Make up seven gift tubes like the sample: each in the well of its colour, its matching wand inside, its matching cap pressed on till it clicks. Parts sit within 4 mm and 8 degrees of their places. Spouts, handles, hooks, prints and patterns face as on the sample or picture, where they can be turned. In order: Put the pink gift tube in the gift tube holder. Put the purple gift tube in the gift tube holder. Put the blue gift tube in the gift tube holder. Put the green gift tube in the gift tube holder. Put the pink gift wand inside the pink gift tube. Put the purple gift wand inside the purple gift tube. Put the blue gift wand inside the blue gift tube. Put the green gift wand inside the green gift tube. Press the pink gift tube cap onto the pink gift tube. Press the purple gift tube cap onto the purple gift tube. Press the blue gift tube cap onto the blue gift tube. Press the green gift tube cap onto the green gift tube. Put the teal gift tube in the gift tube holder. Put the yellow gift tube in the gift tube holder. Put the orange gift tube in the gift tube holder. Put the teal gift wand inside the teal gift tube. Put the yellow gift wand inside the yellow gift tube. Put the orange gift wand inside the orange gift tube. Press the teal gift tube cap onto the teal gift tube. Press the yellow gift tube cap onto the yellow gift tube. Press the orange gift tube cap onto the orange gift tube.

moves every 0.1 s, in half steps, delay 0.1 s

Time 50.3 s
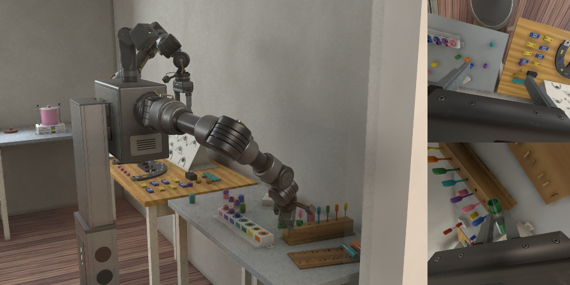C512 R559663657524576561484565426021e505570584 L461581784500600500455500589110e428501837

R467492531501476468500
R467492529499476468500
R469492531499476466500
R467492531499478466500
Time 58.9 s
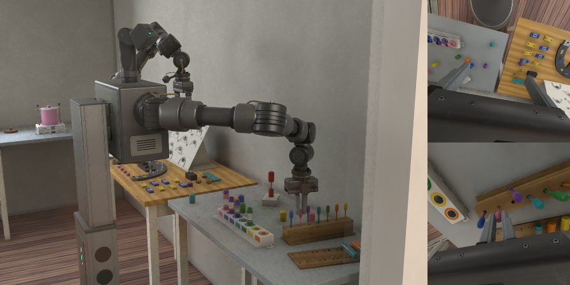C512 R571659671500600500598500520012e538565626 L461581784500600500455500589110e428501837

R500484500
R500464500
R500436500e496450494
R498416502e494426496
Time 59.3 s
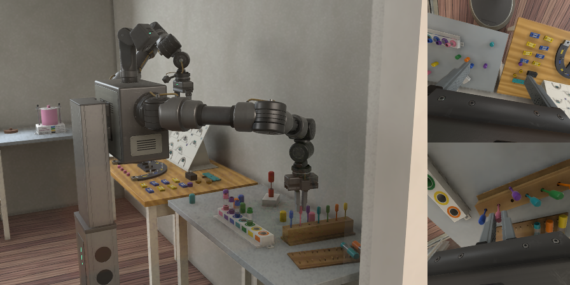C512 R571654671500600500598500520012e538564625 L461581784500600500455500589110e428501837

R488422510e496432504
R473444523500502502500e498458506
R450464544500506502500e501464516
R432474563500508500500e505468526
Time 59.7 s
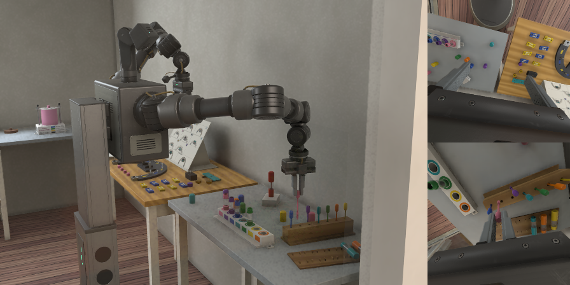C512 R566640675500600500598500518012e537550626 L461581784500600500455500589110e428501837

R417478575500510500500e509474536
R411480579500510500500e512482546
R411482581500510500500e512468558
R411484579500510502500e511464568
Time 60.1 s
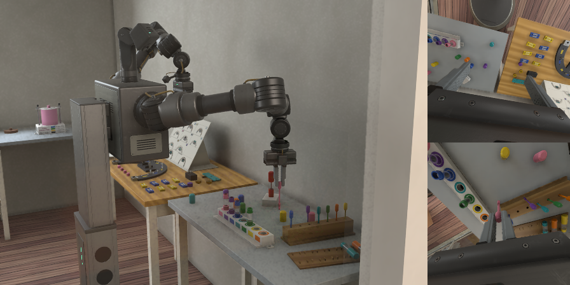C512 R549636690501600500599499512012e539545634 L461581784500600500455500589110e428500837

R411486577500510502500
R411486579500510502500
R411490581500510500500
R411490581500510500500
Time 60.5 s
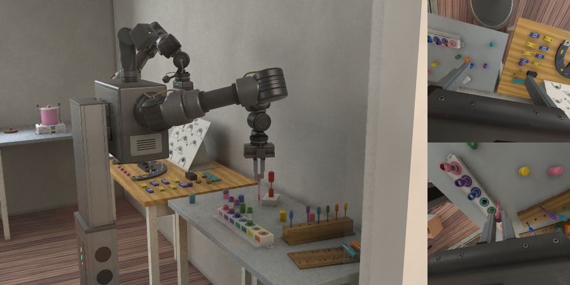C512 R532634705500600499600500505012e541540650 L461581784500600500455500589110e428501837

R411490581502510502500
R411492579502510502500e494482606
R413496577500510502500e490486612
R419498573500510500500e484492611
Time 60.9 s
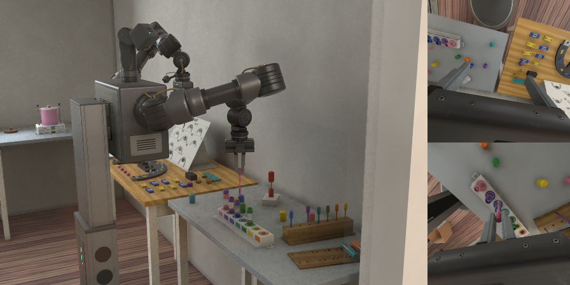C512 R515632720500600500600500498012e540538671 L461581784500600500455500589110e428501837

R436504558500508500500e487502586
R459508536e490506556
R479508517e497506526
R494504506502502502500e498500508
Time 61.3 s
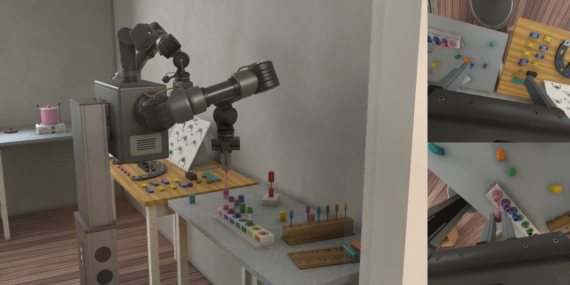C512 R505633729500600499600500495012e538538685 L461581784500600500455500589110e428501837

Re500500498
hold
hold
R500510498
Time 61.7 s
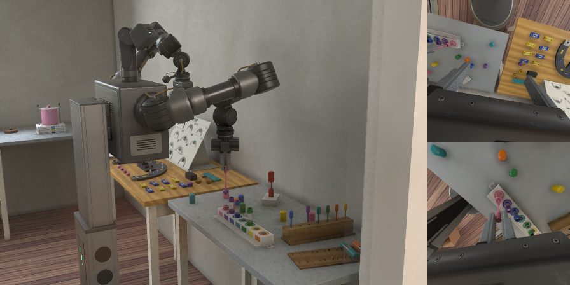C512 R505633729500600500600500494012e538538684 L461581784500600500455500589110e428501837

R500526498
R500554496
R500576498
R500588498
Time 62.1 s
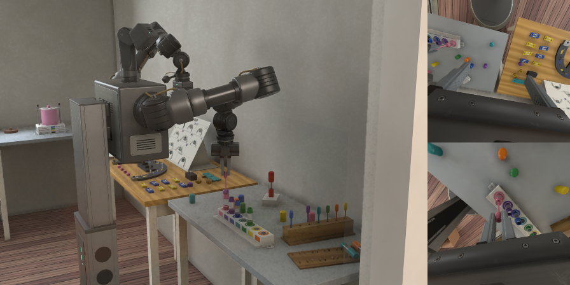C512 R505640728499600500600501494012e539543685 L461581784500600500455500589110e428501837

R500586500500500498500
R500568500
R500546500
R500522500
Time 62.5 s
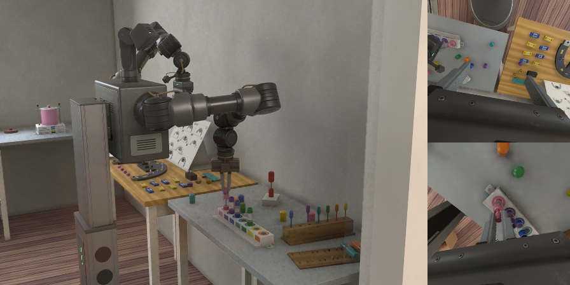C512 R505656728500600500600500494012e540558688 L461581784500600500455500589110e428501837

hold
R500500500
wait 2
R500500500500500500513
hold
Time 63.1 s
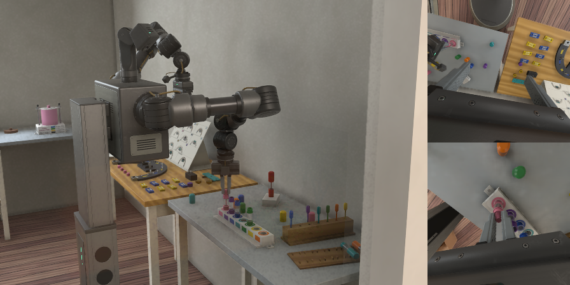C512 R505658728500600500600500494012e540560688 L461581784500600500455500589110e428501837

hold
hold
R498490500
R498476500
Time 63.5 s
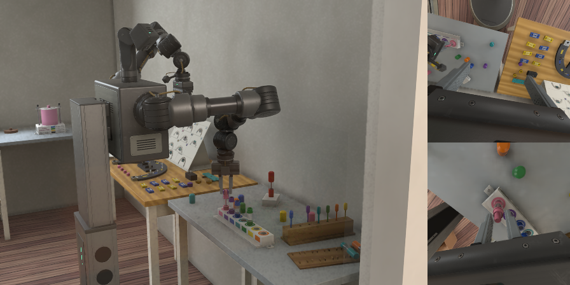C512 R505658728500600500600500494025e540560688 L461581784500600500455500589110e428501837

R512458492500502500500
R533446477500504500500e506446456
R560444460500508500500
R580456445500508500500
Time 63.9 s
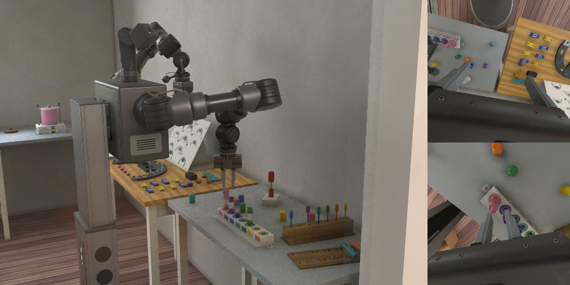C512 R511648725500600500600500492025e541550681 L461581784500600500455500589110e428501837

R592468437500510500500
R599478434500510500500
R601486434500510500500
R599492434498508500500
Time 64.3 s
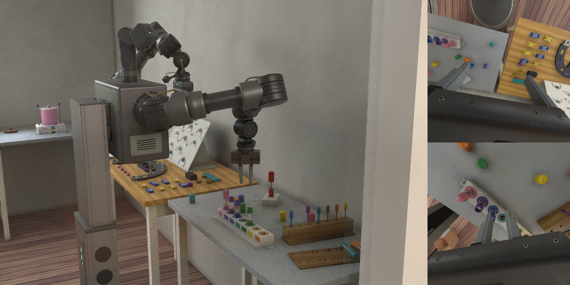C512 R527643714500600500599500486025e543547664 L461581784500600500455500589110e428501837

R598494436498508500500e493492426
R598496436500510500500
R598502436500510500500
R601506434500510498500
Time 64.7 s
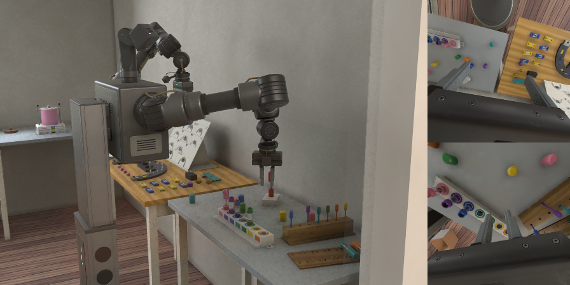C512 R547642701500600500598500480025e542546648 L461581784500600500455500589110e427501837

R599510434500508498500
R599514434500510498500
R596522436500510500500
R592530439498510500500
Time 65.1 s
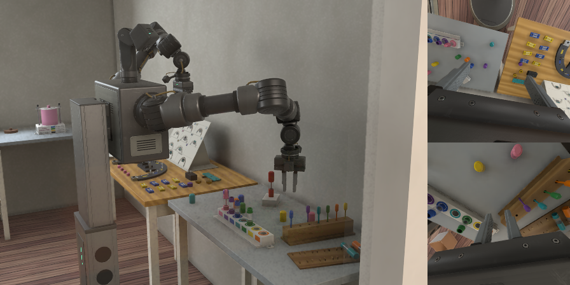C512 R566645689500600500596500473025e541549640 L461581784500600500455500589110e427501837

R574536451498508500500
R547538470
R523530487500502498500
hold
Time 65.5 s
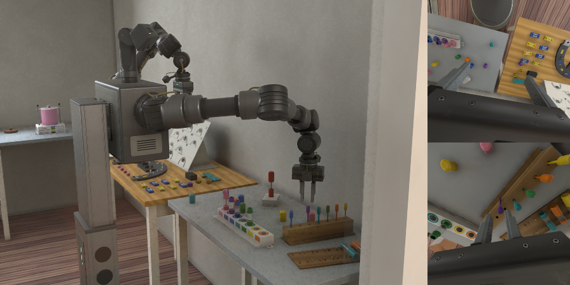C512 R579651680499600500595501469025e542554640 L461581784500600500455500589110e427501837

hold
hold
hold
R500516500e502502506
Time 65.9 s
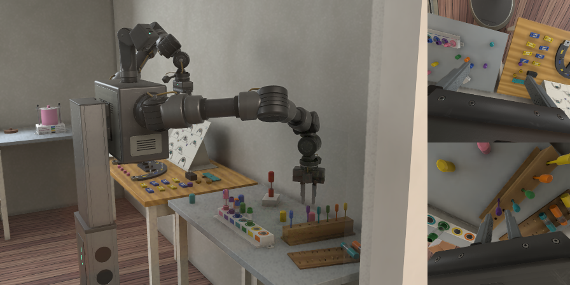C512 R579652680500600500595500469025e542555640 L461581784500600500455500589110e427501837

R498530500
R498534500
R498526500
R500516500
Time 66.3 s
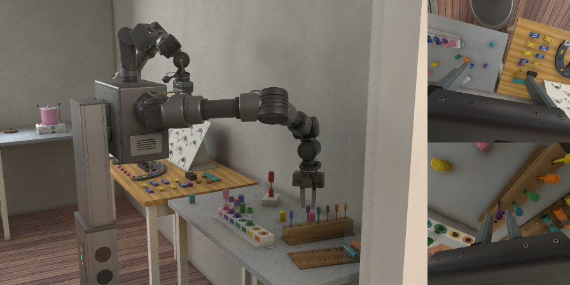C512 R579657680500600500595500469025e542557641 L461581784500600500455500589110e428501837

hold
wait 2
R500498500500500500485
hold
hold
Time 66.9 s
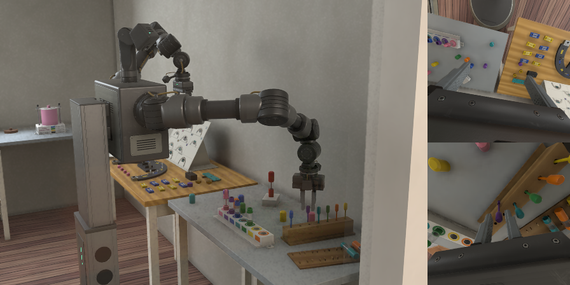C512 R579659680500600500595500469025e542558642 L461581784500600500455500589110e428501837

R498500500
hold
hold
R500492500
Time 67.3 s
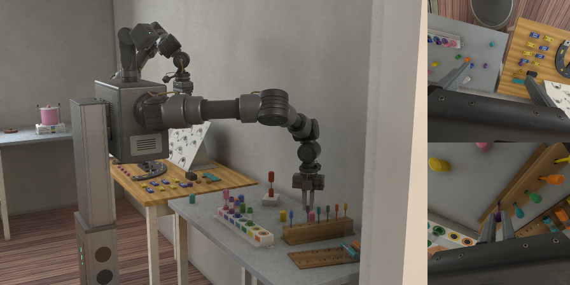C512 R579659680500600500595500469012e542558641 L461581784500600500455500589110e428501837

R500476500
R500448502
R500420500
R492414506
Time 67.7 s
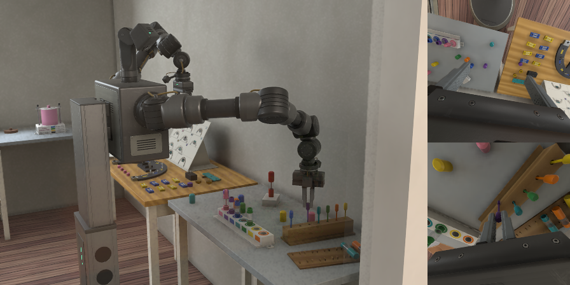C512 R579654680500600500595500469012e542555641 L461581784500600500455500589110e428501837

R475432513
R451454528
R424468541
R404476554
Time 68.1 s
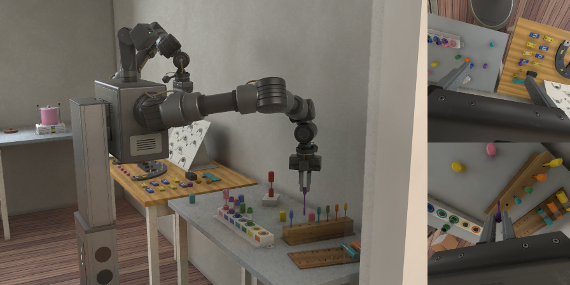C512 R573640683500600500595500469012e540547637 L461581784500600500455500589110e428501837

R396478558
R394480560
R394482560
R394486560
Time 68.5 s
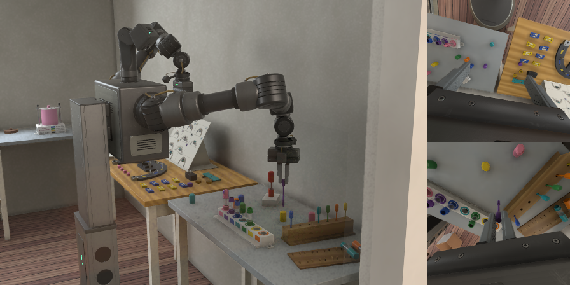C512 R553636694501600500595499469012e540544640 L461581784500600500455500589110e428501837

R394488562e506476558
R394490560e506474566
R392490560e503476580
R394492560
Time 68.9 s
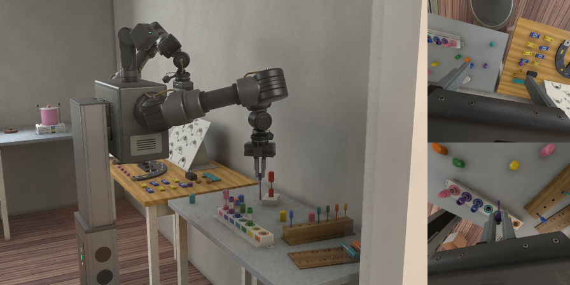C512 R535633704501600500595499469012e541541649 L461581784500600500455500589110e428501837

R396494560
R412500551
R437506536
R465510519
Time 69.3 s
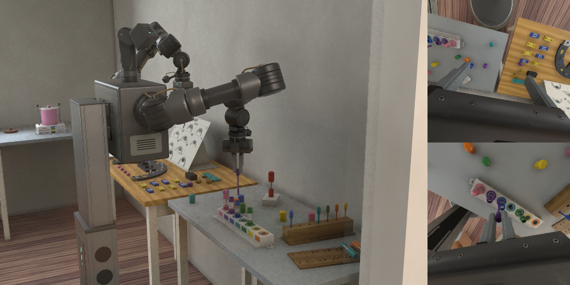C512 R515632716500600500595499469012e541538667 L461581784500600500455500589110e428501837

R484506507
hold
hold
hold
